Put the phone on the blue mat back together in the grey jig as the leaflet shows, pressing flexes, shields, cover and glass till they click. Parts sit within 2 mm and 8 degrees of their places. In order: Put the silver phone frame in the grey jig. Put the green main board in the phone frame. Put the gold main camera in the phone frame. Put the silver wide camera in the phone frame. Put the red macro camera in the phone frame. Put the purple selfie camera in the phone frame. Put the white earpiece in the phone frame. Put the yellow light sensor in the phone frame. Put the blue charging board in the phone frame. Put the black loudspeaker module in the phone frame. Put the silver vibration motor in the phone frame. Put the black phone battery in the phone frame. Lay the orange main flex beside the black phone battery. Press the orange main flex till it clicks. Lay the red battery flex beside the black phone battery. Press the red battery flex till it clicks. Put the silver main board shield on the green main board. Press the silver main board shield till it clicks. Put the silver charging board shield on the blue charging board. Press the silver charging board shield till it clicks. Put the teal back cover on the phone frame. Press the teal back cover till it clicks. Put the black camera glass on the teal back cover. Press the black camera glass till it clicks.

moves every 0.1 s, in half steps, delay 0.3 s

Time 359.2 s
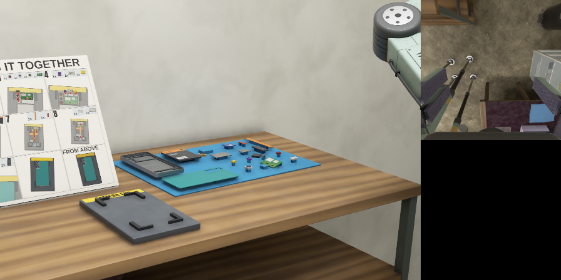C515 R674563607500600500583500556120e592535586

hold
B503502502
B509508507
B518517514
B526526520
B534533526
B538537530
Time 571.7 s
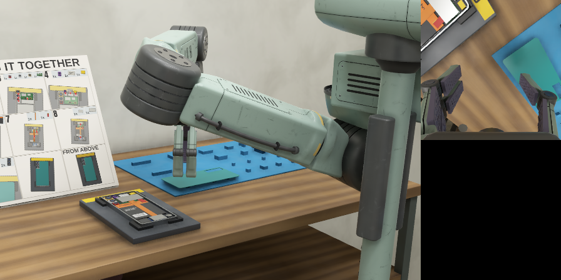C515 R488603576500600499498501600088e481546485

R517510554502462499500e490504556
R516512552501462502500e497490552
R515514548501464502500
R512516542500468500500
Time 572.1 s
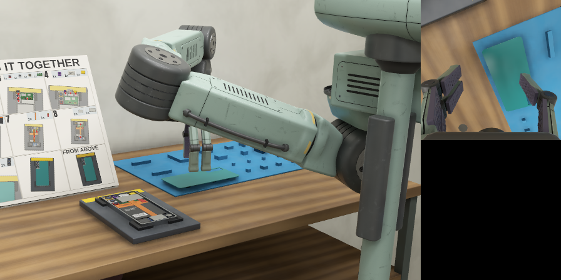C515 R492604588500600499469501595088e477548498

R510518531502474499500
R508520522503480500500e493518522
R503522510500488500500e488532513
R501520504500494500500e490532506
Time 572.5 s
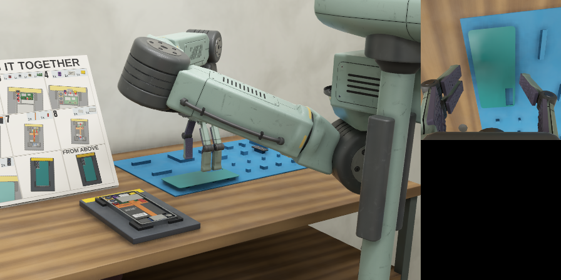C515 R495607598500600499446501584088e477546508

R500512500e494520500
R500504500
hold
hold
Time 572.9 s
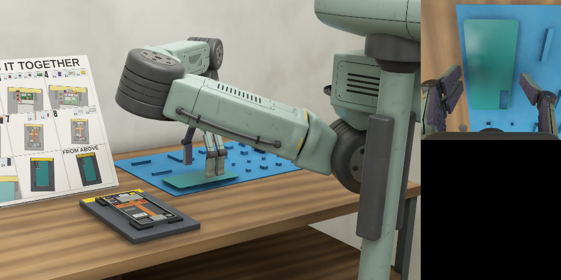C515 R496611600500600500440500580088e475551512

hold
R500510500
R502518499500502500500
R502520499
R500514500
R498508501
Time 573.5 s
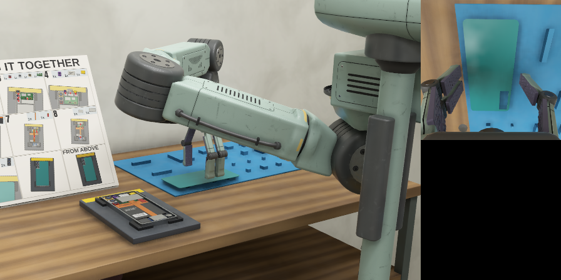C515 R496612600500600500440500580088e474552512

hold
hold
R500500500500500500485
hold
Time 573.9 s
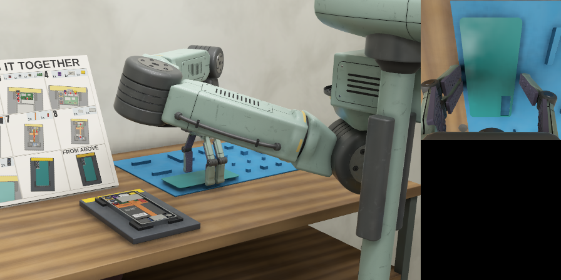C515 R496616600500600500440500580088e474554512

hold
hold
hold
hold
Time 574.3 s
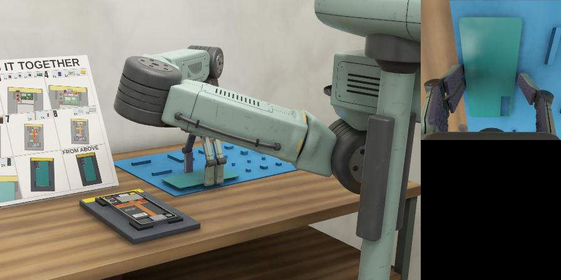C515 R496616600500600500440500580080e474554512

R500500500500500500497
R500500500500500500497
R500500500500500500497
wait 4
R500486500
R500472497500498500500
R494464490500490500500
R489464481500480500500
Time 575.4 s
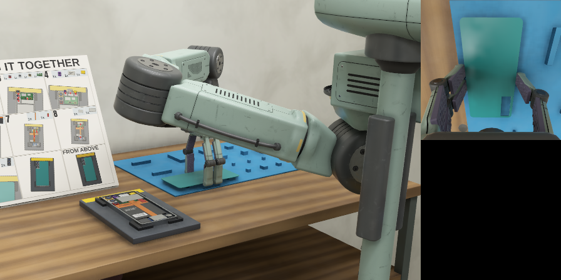C515 R496616600500600500440500580075e474554512

R484468469500470500500
R479472460500464500500
R476480453500462500500
R474486451500462500500
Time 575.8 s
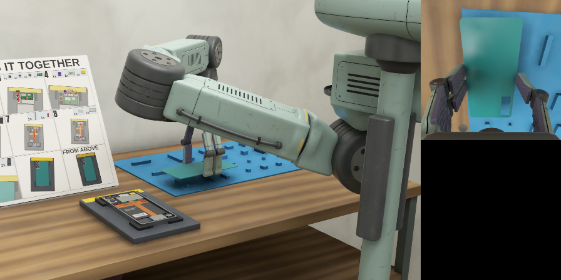C515 R495609598500600500435500576075e475550509

R474490451499460498500
R473492452499462498500
R473496450500462500500e511502448
R474496451500462500500e505522451
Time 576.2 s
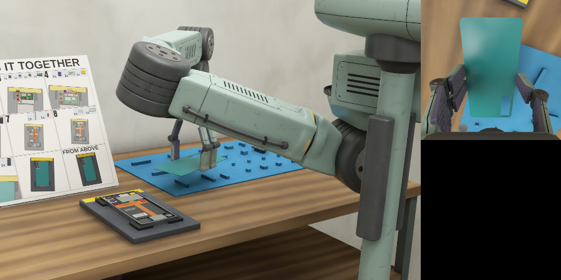C515 R490604588500600501417500555075e477546498

R473498450500462500500e507522452
R473500450498462501500e512508453
R473500450498462501500e520496452
R473500450499462498500
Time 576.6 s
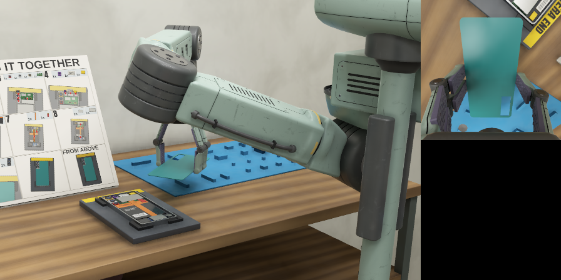C515 R484603578500600501405500530075e480547487

R473502450499462498500
R473502450500462500500
R474504451498462501500
R474506451498462501500
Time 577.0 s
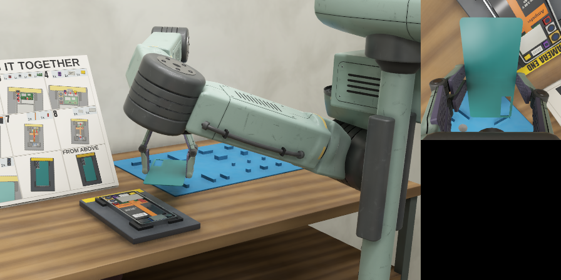C515 R479603567500600500400500502075e483548477

R474508451500462500500
R474510451500464500500
R477514457500468500500
R480516464498470501500
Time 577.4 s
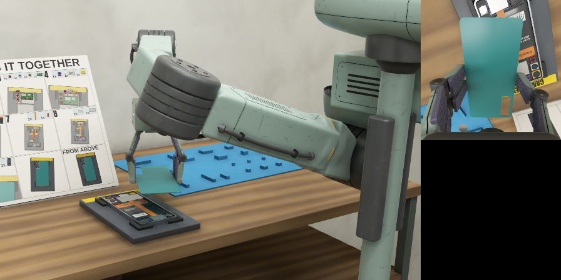C515 R473604557500600500403500474075e488547468

R486518475498476501500
R490518482500482500500
R494520490500488500500
R498520494
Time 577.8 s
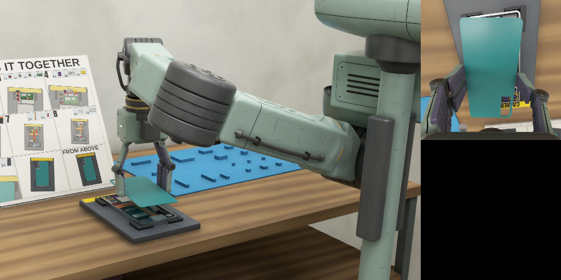C515 R468607547500600500413500451075e493547460

hold
R500504500
hold
hold
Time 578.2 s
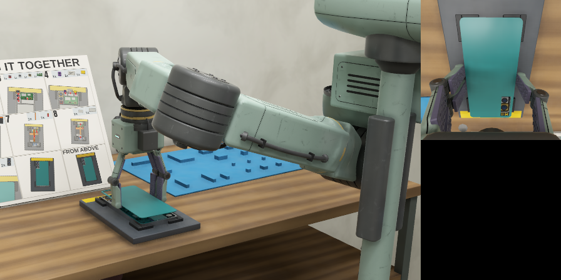C515 R467611545500600500418500443075e494548459

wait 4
R500502500
hold
R500502500502500499500
R500502500
hold
